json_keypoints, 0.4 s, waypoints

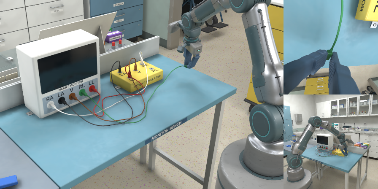R 648 -81 86, 23 -16 -96, 97 7 22, 10. Base. Camera -603 820 805, 76 -40 -50, -45 -89 3
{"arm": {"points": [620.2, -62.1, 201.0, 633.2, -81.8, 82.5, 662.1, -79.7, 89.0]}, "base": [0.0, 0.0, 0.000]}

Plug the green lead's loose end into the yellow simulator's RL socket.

{"arm": {"points": [642.5, -59.6, 234.3, 670.9, -28.3, 121.5, 689.7, -32.8, 126.7]}, "base": [0.1, 0.1, 0.000]}
